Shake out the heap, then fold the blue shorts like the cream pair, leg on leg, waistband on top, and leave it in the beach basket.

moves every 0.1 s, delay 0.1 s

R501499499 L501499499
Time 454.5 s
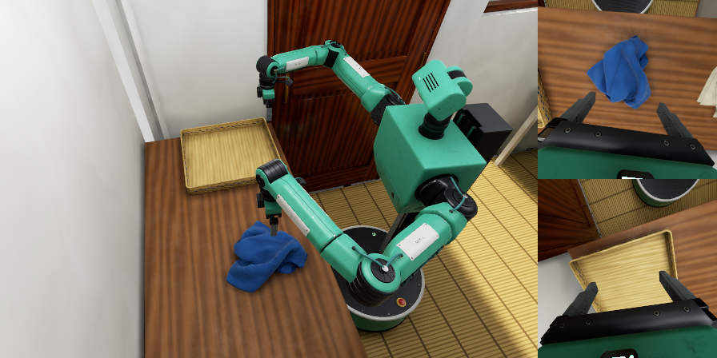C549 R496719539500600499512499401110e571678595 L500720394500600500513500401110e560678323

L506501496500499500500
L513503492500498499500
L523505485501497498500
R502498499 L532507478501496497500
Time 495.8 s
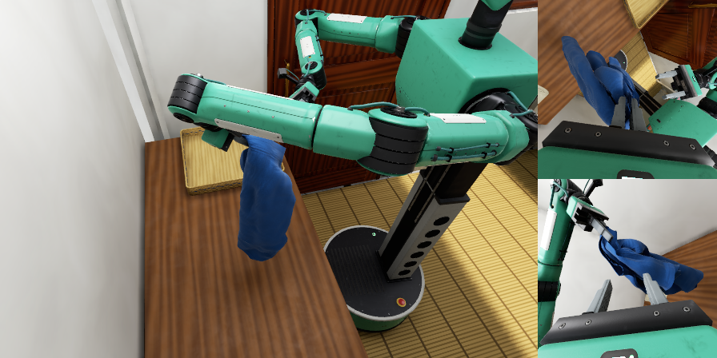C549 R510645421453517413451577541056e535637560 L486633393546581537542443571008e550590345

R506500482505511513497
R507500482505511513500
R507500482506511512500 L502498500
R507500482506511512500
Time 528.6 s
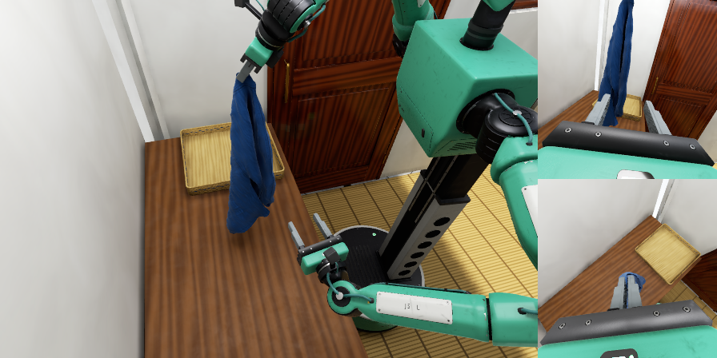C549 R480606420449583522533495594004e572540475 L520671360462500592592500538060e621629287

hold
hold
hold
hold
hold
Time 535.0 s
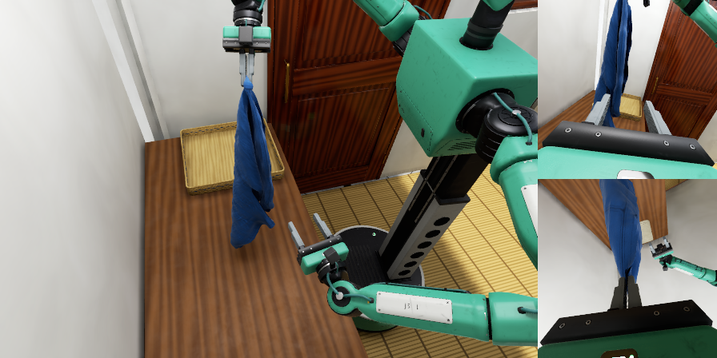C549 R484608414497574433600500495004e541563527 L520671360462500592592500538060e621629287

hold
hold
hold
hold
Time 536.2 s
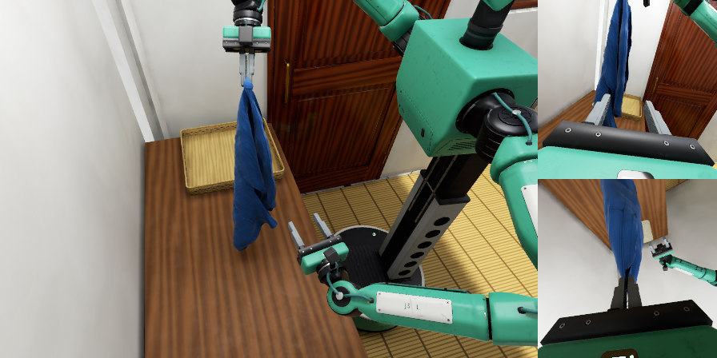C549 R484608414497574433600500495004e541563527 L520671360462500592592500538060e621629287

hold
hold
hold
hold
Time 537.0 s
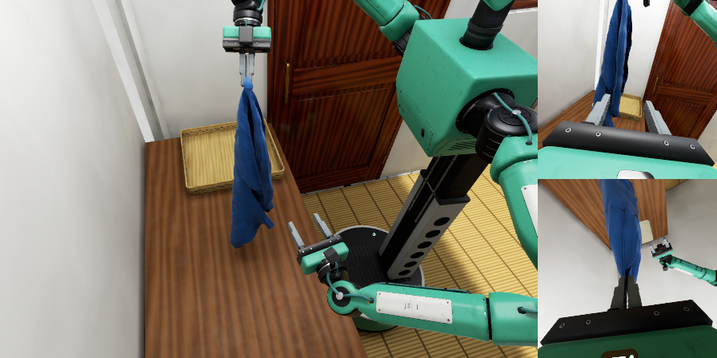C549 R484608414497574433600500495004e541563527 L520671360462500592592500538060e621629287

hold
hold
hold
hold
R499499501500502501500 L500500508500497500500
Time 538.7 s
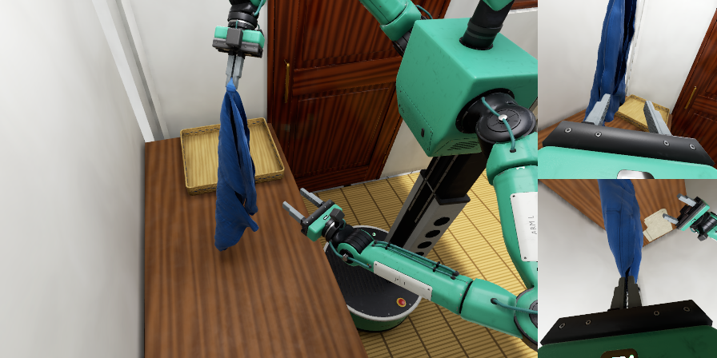C549 R474608411481574436596500472003e543558520 L515678385430500571571500570060e621648291

R498498502 L500500508500496501500e514539511
R499498501500502501500 L500501508500496501500e513538513
R497498501500504501500 L499502513500494501500e515551522
R496498500500505500500 L498503517500492500500
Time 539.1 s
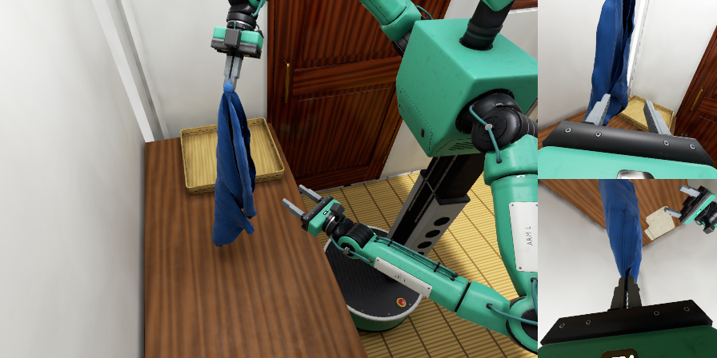C549 R473608411478574437595501468003e544557519 L514679388426500567567500574060e628666297

R494498500500506500500 L498504520500490500500
R493498500499507500500 L497504523500489500500
R491498500499508501500 L496506526500487500500e516572569
R492498501500507501500 L496505524500488500500e510555563
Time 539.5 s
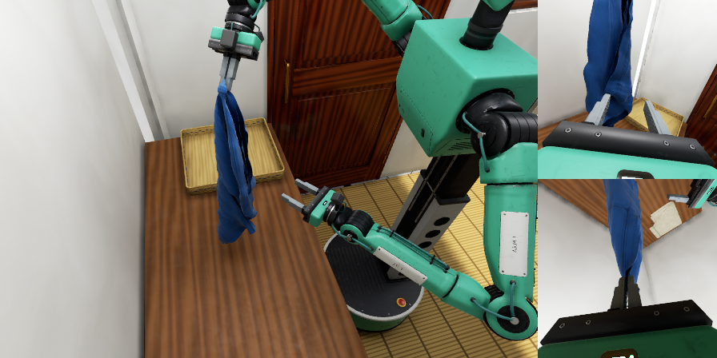C549 R470608410474574438592500461003e544556516 L513681395419500558558500581060e635689312

R494499501500506500500 L497504518500490500500e506536548
L499502511
R500499500
hold
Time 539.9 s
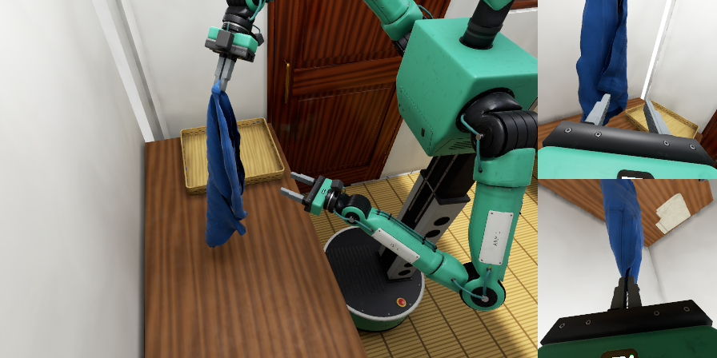C549 R467608410469574441589500454003e545554513 L511684403411500546546500589060e639706333

hold
hold
hold
R502497503
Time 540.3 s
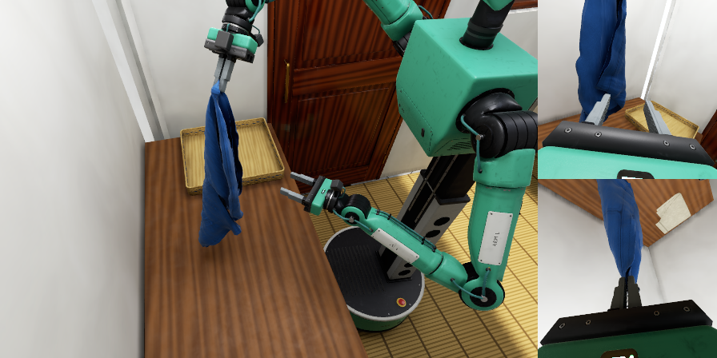C549 R467608410469574441589500454003e545554513 L511684403412500547547500588060e639705332

R502497503 L502499502
hold
hold
hold
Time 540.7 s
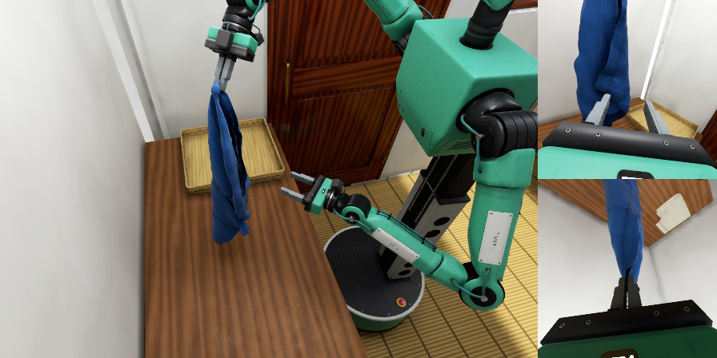C549 R467607410469574441589500454003e546554513 L511684403412500547547500588060e639705333

hold
hold
hold
hold
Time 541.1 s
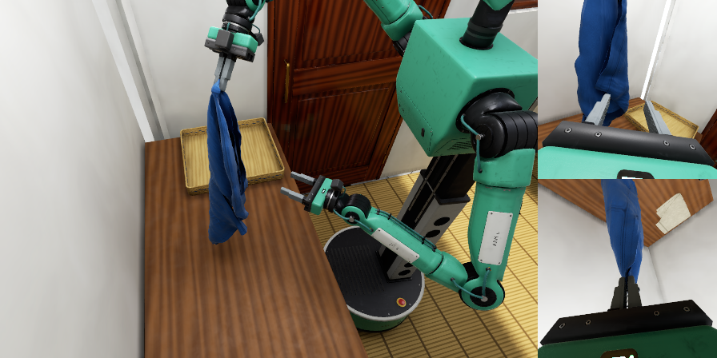C549 R467607410469574441589500454003e546554513 L511684403412500547547500588060e639705333

hold
hold
hold
hold
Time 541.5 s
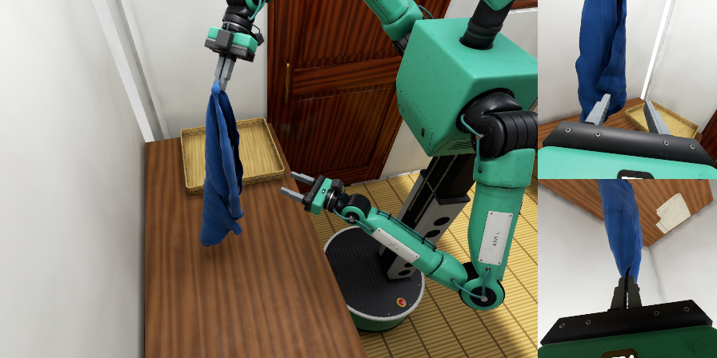C549 R467607410469574441589500454003e546554513 L511684403412500547547500588060e639705333

hold
hold
hold
hold
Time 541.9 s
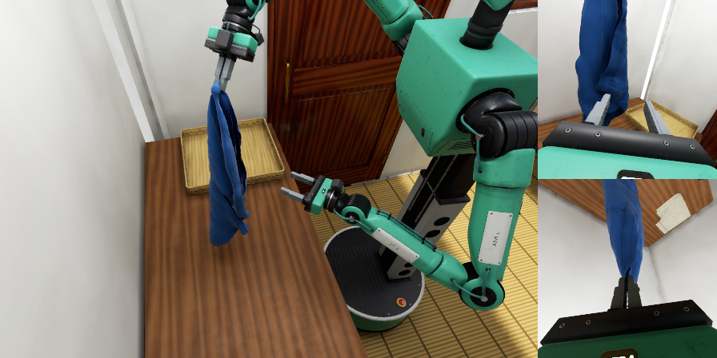C549 R467607410469574441589500454003e546554513 L511684403412500547547500588060e639705333

hold
hold
hold
hold
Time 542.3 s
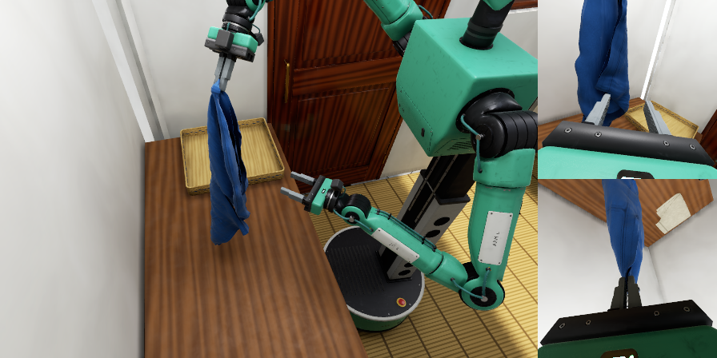C549 R467607410469574441589500454003e546554513 L511684403412500547547500588060e639705333

hold
hold
hold
hold
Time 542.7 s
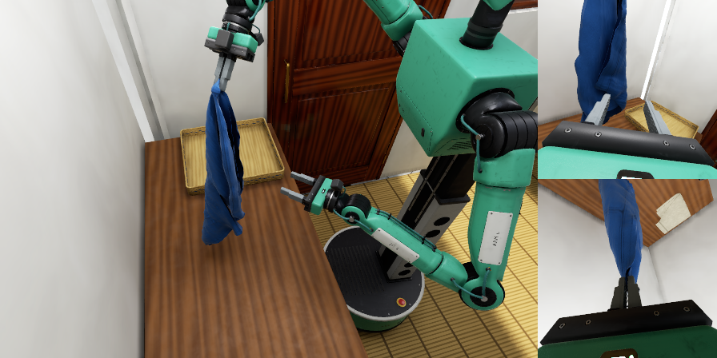C549 R467607410469574441589500454003e546554513 L511684403412500547547500588060e639705333

hold
hold
hold
hold
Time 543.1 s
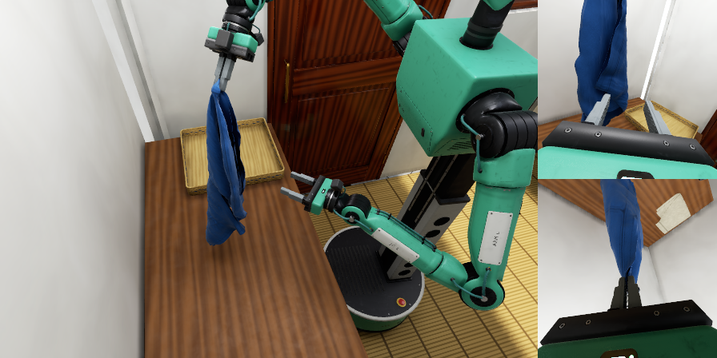C549 R467607410469574441589500454003e546554513 L511684403412500547547500588060e639705333

hold
hold
hold
hold
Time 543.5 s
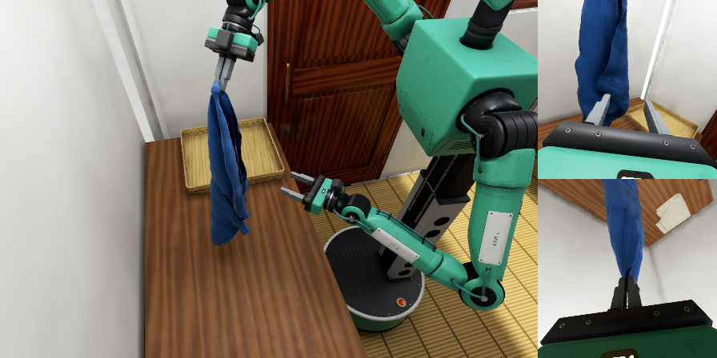C549 R467607410469574441589500454003e546554513 L511684403412500547547500588060e639705333

hold
hold
hold
hold
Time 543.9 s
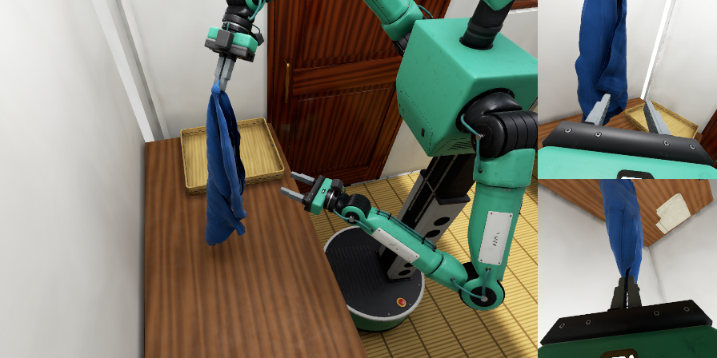C549 R467607410469574441589500454003e546554513 L511684403412500547547500588060e639705333

hold
hold
hold
hold
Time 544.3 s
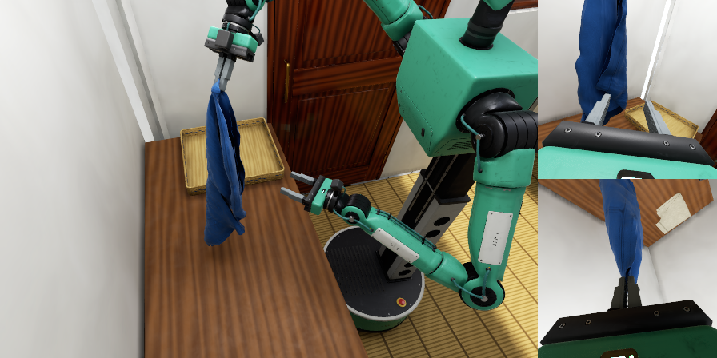C549 R467607410469574441589500454003e546554513 L511684403412500547547500588060e639705333

hold
hold
hold
hold
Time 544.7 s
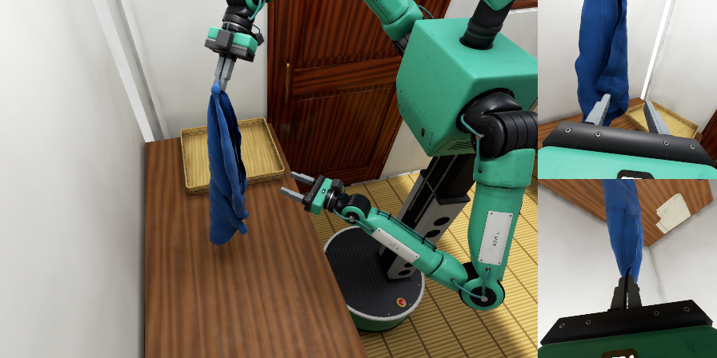C549 R467607410469574441589500454003e546554513 L511684403412500547547500588060e639705333

hold
hold
hold
hold
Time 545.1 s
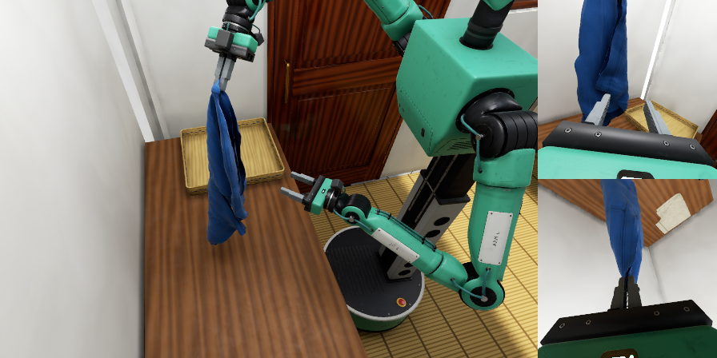C549 R467607410469574441589500454003e546554513 L511684403412500547547500588060e639705333

hold
hold
hold
hold
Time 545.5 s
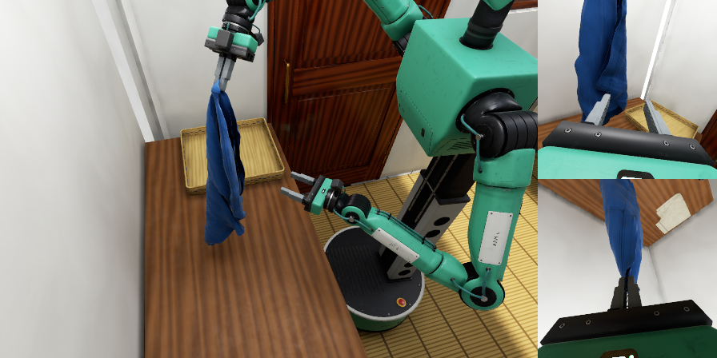C549 R467607410469574441589500454003e546554513 L511684403412500547547500588060e639705333

hold
hold
hold
hold
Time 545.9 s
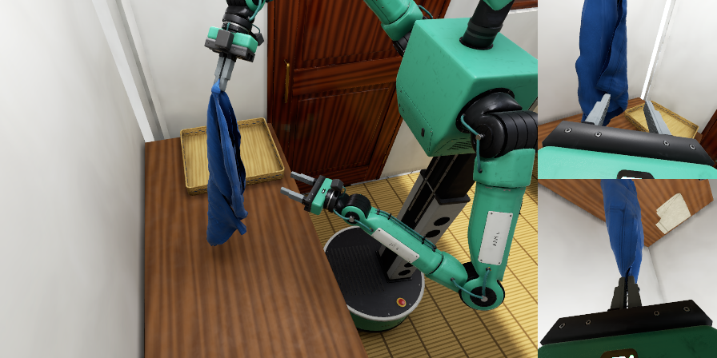C549 R467607410469574441589500454003e546554513 L511684403412500547547500588060e639705333

hold
hold
hold
L498500501503501501500
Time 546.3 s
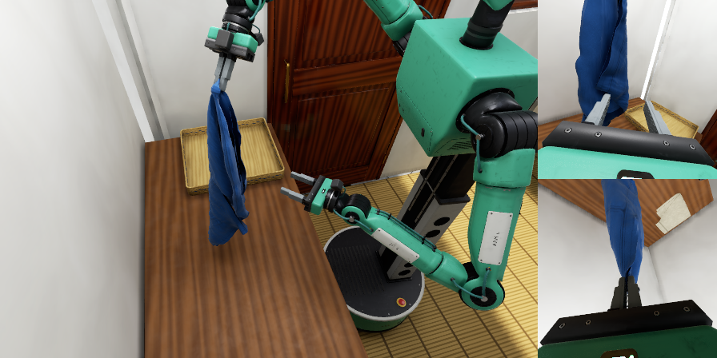C549 R467607410469574441589500454003e546554513 L511684403412500547547500588060e639705333

L495502501506503501497
L491505500510506501500
L488506498513508502500
L486507497514508502500
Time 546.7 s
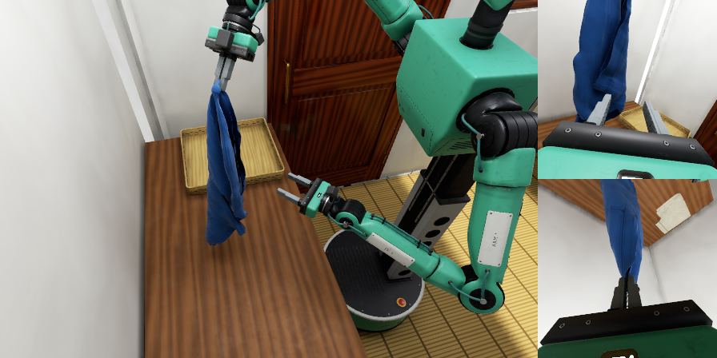C549 R467607410469574441589500454003e546554513 L507686403415492553553489584057e634702327

L486507497514508502500e474485483
L487506498514509502500e474488488
L488506499514509502496e473489491
L487506499514509501500e473491495
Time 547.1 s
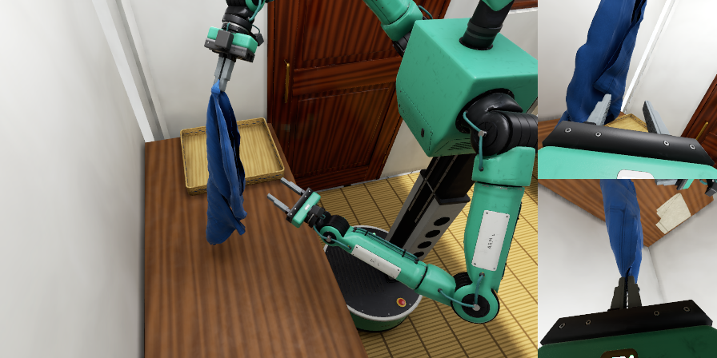C549 R467608410469574441589500454003e546554513 L501689401423478559563475573054e624696321

L486506497514509501500e473493499
L487506497514509502500e473495502
L487506497514508502497e473497506
L487506498514508502500
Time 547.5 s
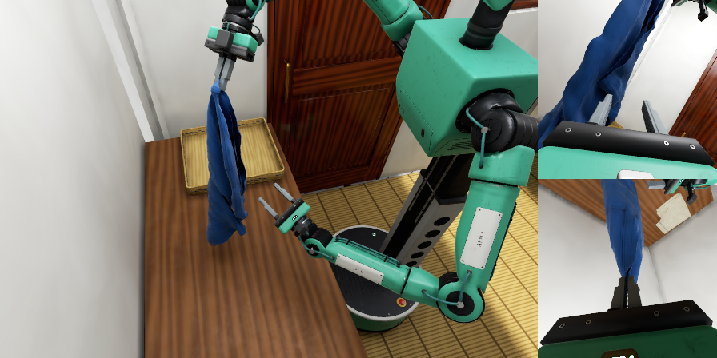C549 R467607410469574441589500454003e546554513 L495692399431463563573462558050e614694321

L487506498514508501500
L487506497514508501500
L487505497513508502500
L490505498511507502500
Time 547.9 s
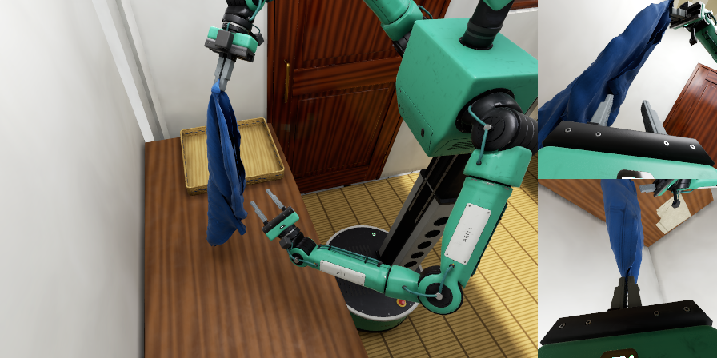C549 R467607410469574441589500454003e546554513 L489695397440449562579454540050e604695327

L493504499508505501497
L497501500504502500500
hold
hold
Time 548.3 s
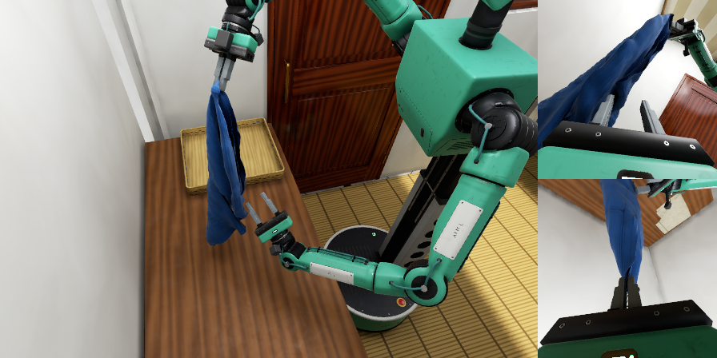C549 R467608410469574441589500454003e546554513 L487696397443444560581452533047e600696331

L501499500500500500500
hold
L501499501
hold
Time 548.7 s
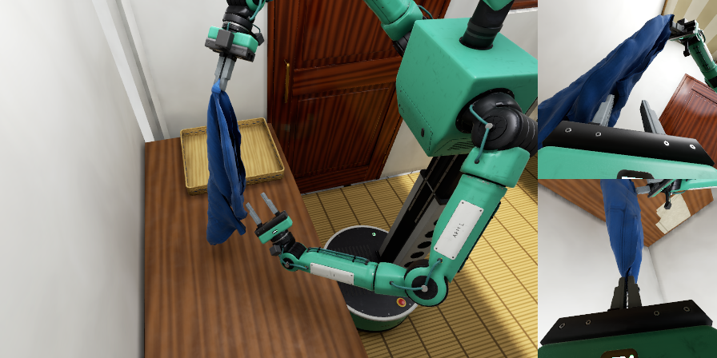C549 R467607410469574441589500454003e546554513 L487696397443444560581452532047e600696331

hold
hold
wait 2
L501499500
hold
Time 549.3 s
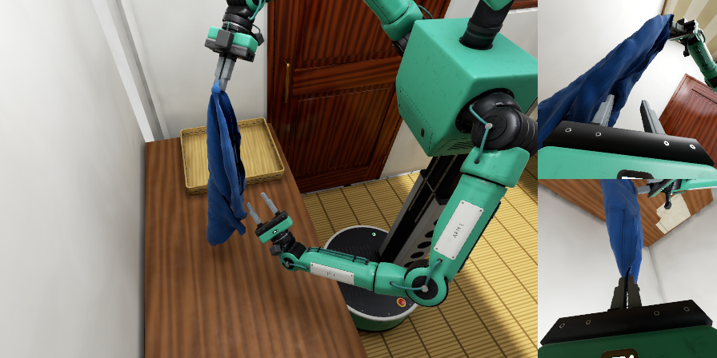C549 R467607410469574441589500454003e546554513 L487696397443444560581452533047e600696330

hold
hold
L500495502502502498503
L498492503504504496506
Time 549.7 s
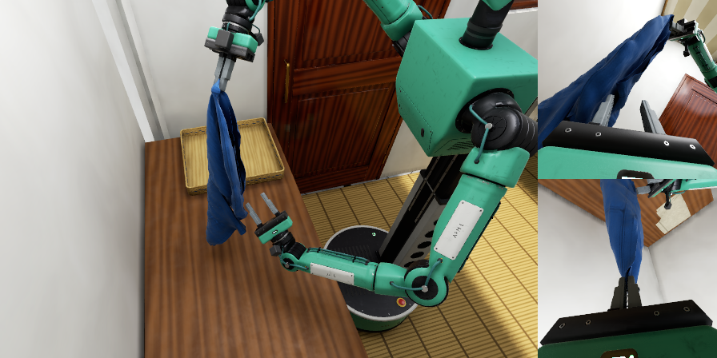C549 R467607410469574441589500454003e546554513 L487696396443444560581452532047e600696330

L495489505507507493500
L494488507509509491503
L493487508509509490500
L493487508508508491500
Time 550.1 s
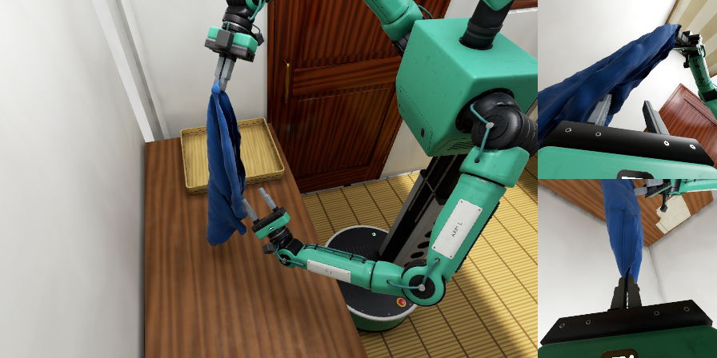C549 R467607410469574441589500454003e546554513 L484692398443444560578440518056e598694330

L493487508505505495500
L493488510e488495503
L493489511
L493490511
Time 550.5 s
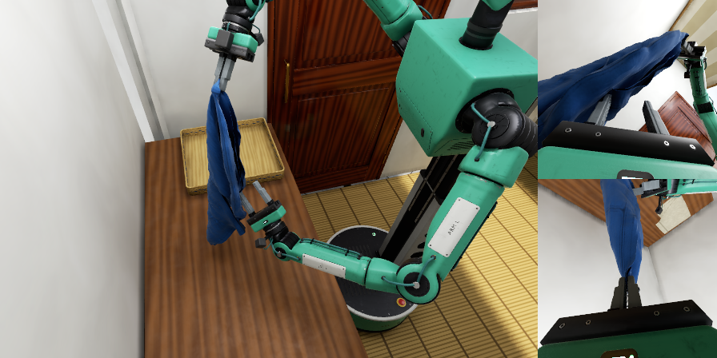C549 R467607410469574441589500454003e546554513 L480687401443444560575435509056e594692330

L494493509
L495494507
hold
hold
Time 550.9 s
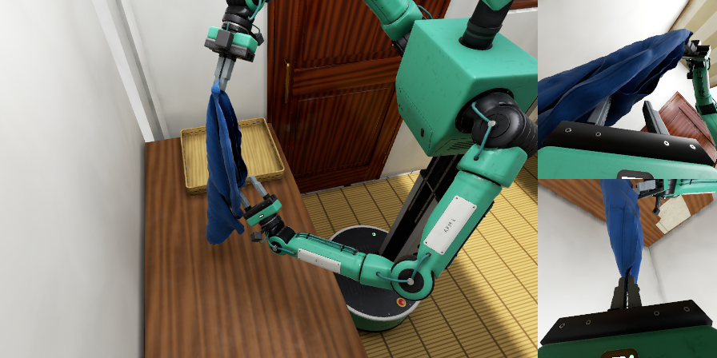C549 R467607410469574441589500454003e546554513 L477685405443444560575435509056e590692332

L502499501
hold
hold
hold
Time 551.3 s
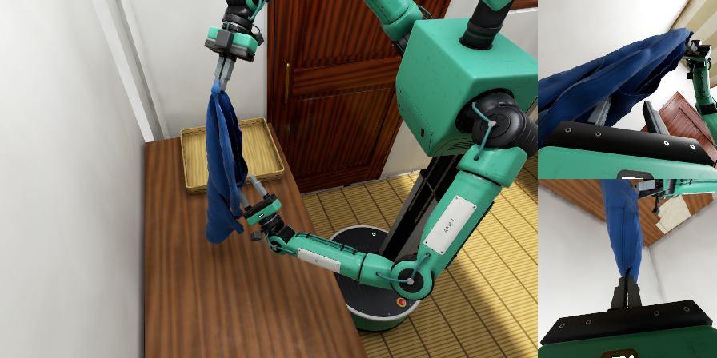C549 R467607410469574441589500454003e546554513 L478685405443444560575435510056e591692332

hold
hold
hold
hold
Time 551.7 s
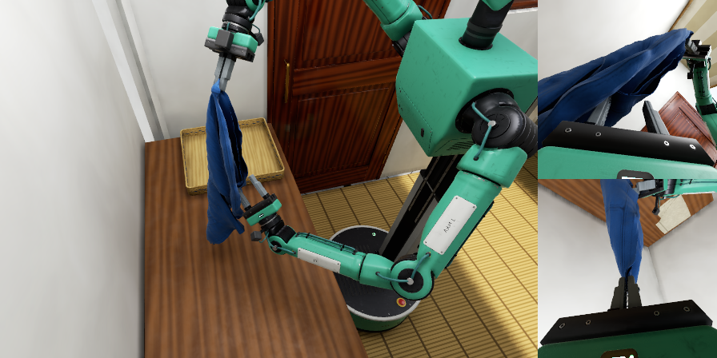C549 R467607410469574441589500454003e546554513 L478685405443444560575435510056e591692332

hold
hold
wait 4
L501500500500500500506
L501502500500500500512
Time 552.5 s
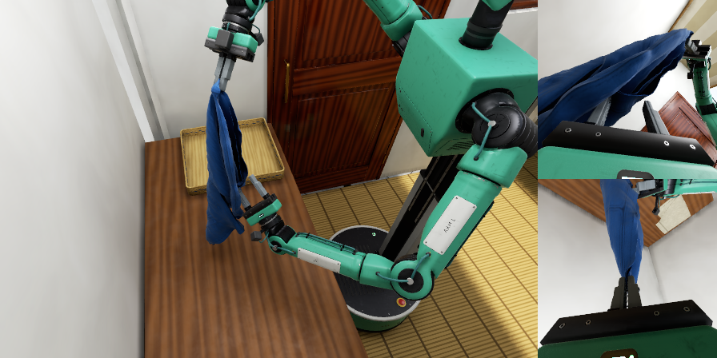C549 R467607410469574441589500454003e546554513 L478685405443444560575435510057e591692332

L501504500
L501504500500500500507
L500503500
L500503500500500500507
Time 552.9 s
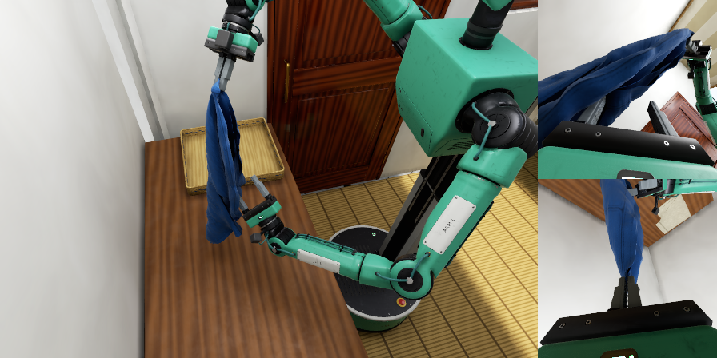C549 R467607410469574441589500454003e546554513 L477687404443444560575434509075e590692333

L499503501
L498503501
hold
hold
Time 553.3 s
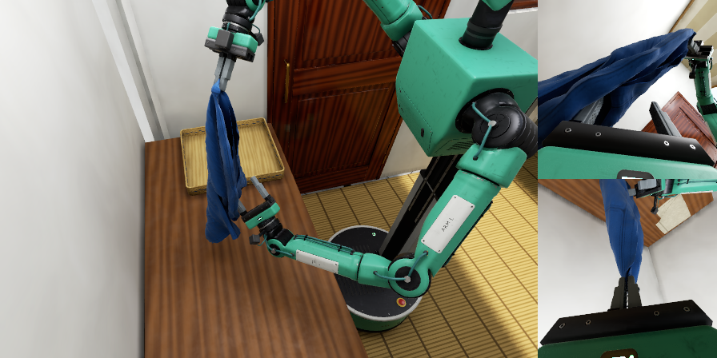C549 R467607410469574441589500454003e546554513 L476688404443444560575434509082e589693334

hold
hold
hold
hold
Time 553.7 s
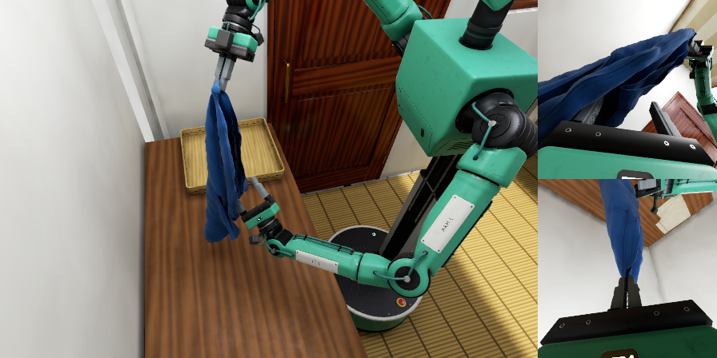C549 R467607410469574441589500454003e546554513 L476688404443444560575434509082e589693334

hold
hold
hold
hold
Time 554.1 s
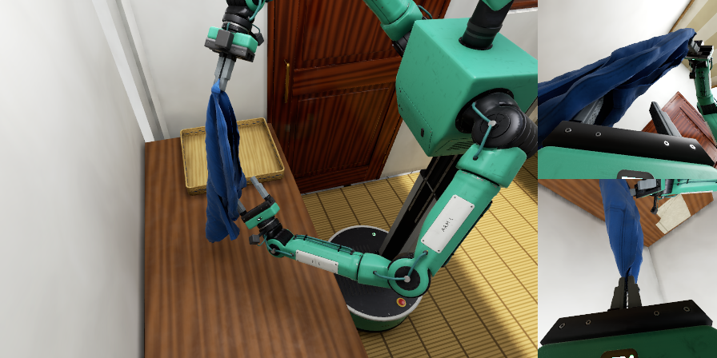C549 R467607410469574441589500454003e546554513 L476688404443444560575434509082e589693334

hold
hold
hold
hold
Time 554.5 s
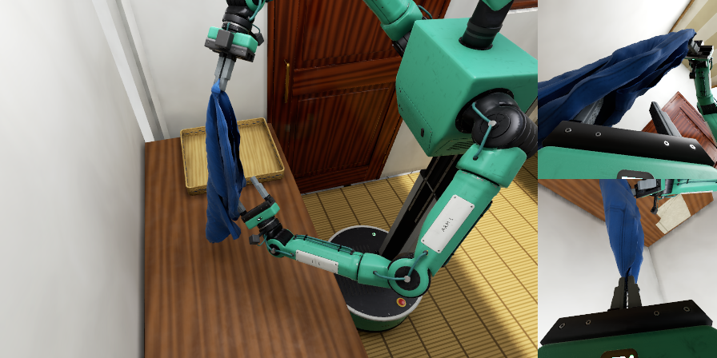C549 R467607410469574441589500454003e546554513 L476688404443444560575434509082e589693334

hold
hold
hold
hold
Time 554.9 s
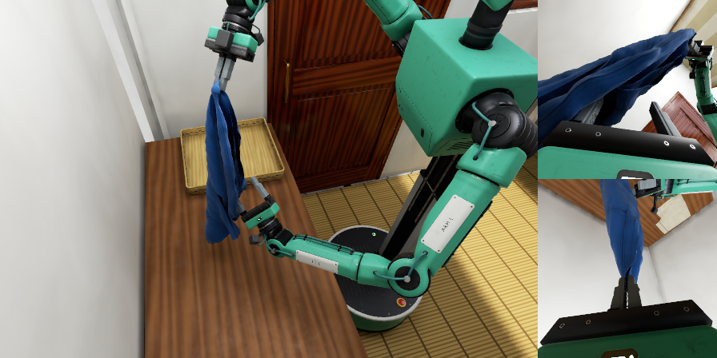C549 R467607410469574441589500454003e546554513 L476688404443444560575434509082e589693334

hold
hold
hold
hold
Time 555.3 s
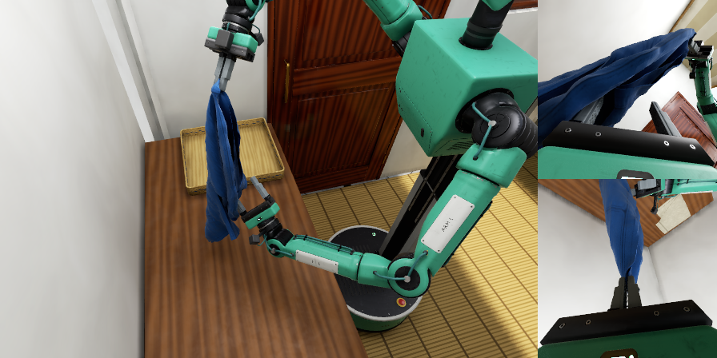C549 R467607410469574441589500454003e546554513 L476688404443444560575434509082e589693334

hold
hold
hold
hold
hold
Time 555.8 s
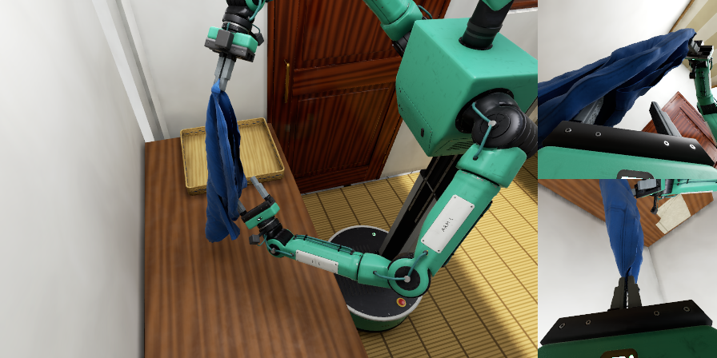C549 R467607410469574441589500454003e546554513 L476688404443444560575434509082e589693334

hold
hold
hold
hold
L500496501499500500496
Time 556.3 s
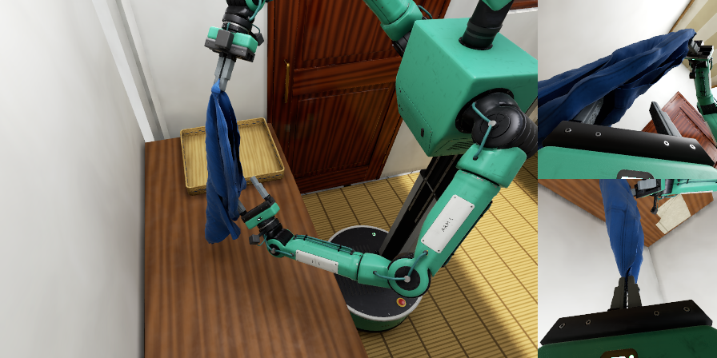C549 R467607410469574441589500454003e546554513 L476688404443444560575434509082e589693334

L499493502499500500492
L498492502
L498492503500500500496
L498492503
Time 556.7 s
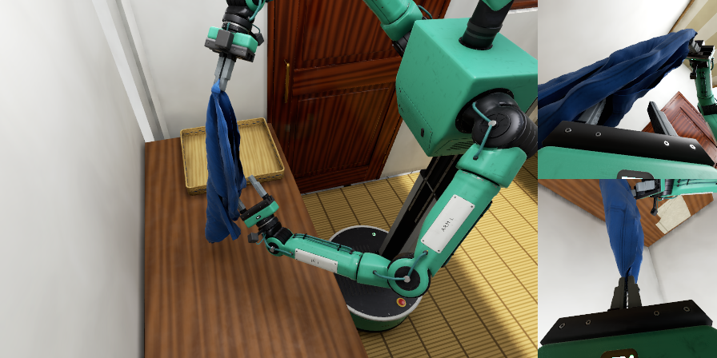C549 R467607410469574441589500454003e546554513 L475686404443444560575434510070e589692334

L499492503
hold
L501497501
hold
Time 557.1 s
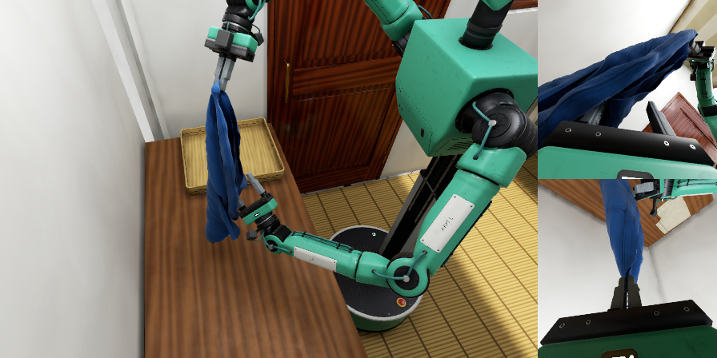C549 R467607410469574441589500454003e546554513 L474684405443444560575434510070e588691334

hold
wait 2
L501498501500500500488
L501497501500500500476
L501496501
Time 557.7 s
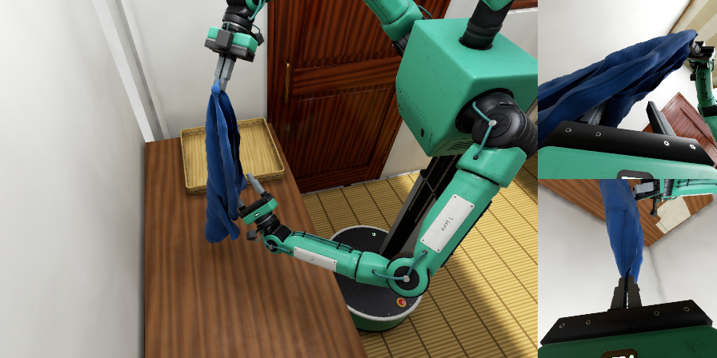C549 R467607410469574441589500454003e546554513 L474684405443444560575434510053e588691334

L502497500500500500488
hold
L503500500500500500490
L503500500500500500490
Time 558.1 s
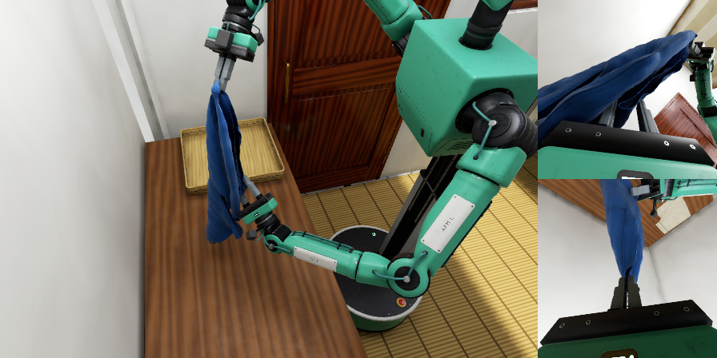C549 R467607410469574441589500454003e546554513 L474683405443444560575434510025e588691333

L503500499500500500490
L502500499500500501490
L502500500500500501496
L501500501
